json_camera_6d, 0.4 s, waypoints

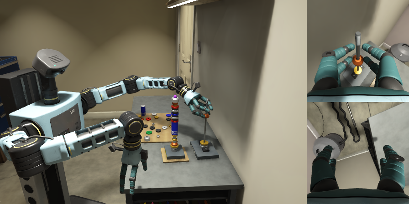R -69 276 813, 2 93 36, 31 -35 88, 112, tips 19 -66 131, 19 66 131, -19 66 131, -19 -66 131. L 257 47 1068, 65 65 -38, -68 29 -67, 15, tips 19 17 130, 19 -15 129, -19 -21 131, -19 22 130. Base. Camera 658, -2 -93 -36
{"right": {"position": [-0.069, 0.276, 0.813], "rotation": [-0.951, -0.096, 0.295, 0.310, -0.351, 0.884], "gripper": 0.112, "thumb": [0.019, -0.066, 0.131], "index": [0.019, 0.066, 0.131], "middle": [-0.019, 0.066, 0.131], "ring": [-0.019, -0.066, 0.131]}, "left": {"position": [0.257, 0.047, 1.068], "rotation": [0.329, -0.701, -0.633, -0.683, 0.286, -0.672], "gripper": 0.015, "thumb": [0.019, 0.017, 0.130], "index": [0.019, -0.015, 0.129], "middle": [-0.019, -0.021, 0.131], "ring": [-0.019, 0.022, 0.130]}, "base": [0.000, 0.000, 0.000]}

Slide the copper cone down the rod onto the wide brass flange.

{"right": {"position": [-0.069, 0.276, 0.813], "rotation": [-0.951, -0.097, 0.295, 0.310, -0.351, 0.883], "gripper": 0.112, "thumb": [0.019, -0.066, 0.131], "index": [0.019, 0.066, 0.131], "middle": [-0.019, 0.066, 0.131], "ring": [-0.019, -0.066, 0.131]}, "left": {"position": [0.259, 0.137, 1.103], "rotation": [0.329, -0.699, -0.635, -0.688, 0.284, -0.668], "gripper": 0.015, "thumb": [0.019, 0.017, 0.130], "index": [0.019, -0.014, 0.129], "middle": [-0.019, -0.016, 0.129], "ring": [-0.019, 0.016, 0.129]}, "base": [0.000, 0.000, 0.000]}
